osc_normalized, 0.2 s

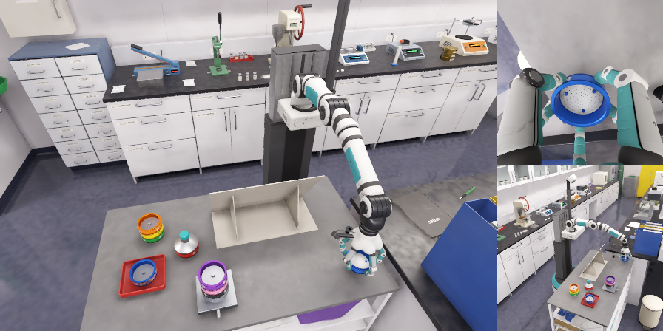R 828 -81 62, 10 -1 -100, -29 96 -4, 82, tips 0 -48 146, 46 -15 146, 30 40 146, -30 40 146, -46 -15 146. Base. Camera 1272 -576 943, -75 17 -64, 23 97 -1

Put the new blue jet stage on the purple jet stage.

[0.000, 0.001, 0.106, 0.000, 0.000, 0.000, 0.15, 0.000, 0.000, 0.000, 0.000, 0.000, 0.000, 0.000, 0.000, 0.000, 0.000, 0.000, 0.000, 0.000, 0.000, 0.000, 0.000, 0.000, 0.000]
